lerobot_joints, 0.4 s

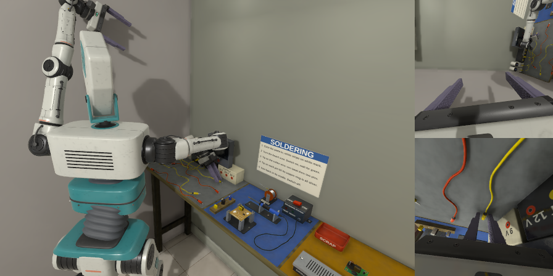R joints 83 48 -107 76 -107 100 -28, 442 -475 819, -31 -51 -80, 85 -52 0, 24. L joints 157 -7 100 8 121 99 -90, 452 41 1617, 62 -64 -45, -51 10 -85, 128. Torso joints 348. Base. Camera -722 -426 1516, 94 2 -34, 4 -100 4
{"right_j1.pos": 83.1, "right_j2.pos": 48.0, "right_j3.pos": -106.7, "right_j4.pos": 75.9, "right_j5.pos": -106.9, "right_j6.pos": 100.0, "right_j7.pos": -28.0, "right_grip.pos": 18, "left_j1.pos": 157.4, "left_j2.pos": -6.9, "left_j3.pos": 99.8, "left_j4.pos": 7.6, "left_j5.pos": 120.7, "left_j6.pos": 99.3, "left_j7.pos": -90.1, "left_grip.pos": 100, "t1.pos": 347.6, "forward.pos": 0.0, "left.pos": 0.0, "turn_left.pos": 0.0}

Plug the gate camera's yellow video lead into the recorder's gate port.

{"right_j1.pos": 83.0, "right_j2.pos": 48.3, "right_j3.pos": -106.7, "right_j4.pos": 76.1, "right_j5.pos": -106.9, "right_j6.pos": 99.5, "right_j7.pos": -27.9, "right_grip.pos": 0, "left_j1.pos": 157.3, "left_j2.pos": -7.0, "left_j3.pos": 99.9, "left_j4.pos": 7.5, "left_j5.pos": 120.7, "left_j6.pos": 99.2, "left_j7.pos": -90.1, "left_grip.pos": 100, "t1.pos": 347.4, "forward.pos": -0.1, "left.pos": 0.0, "turn_left.pos": 0.0}
